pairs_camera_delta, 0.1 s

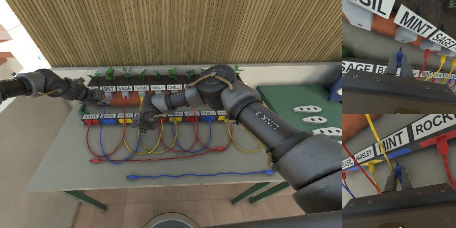R -159 67 758, -32 20 93, 94 19 28, 13. L -357 -64 773, 28 18 94, 94 -26 -23, 13. Base. Camera 648, 0 -67 -75

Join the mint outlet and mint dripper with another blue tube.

R: position x=+1 y=-10 z=+10 grip=-13 | L: position x=+1 y=-11 z=+9 rotation rx=+0.1 ry=-0.1 rz=+0.0 grip=-13 | base forward=+0 left=+0 turn_left=+0.0
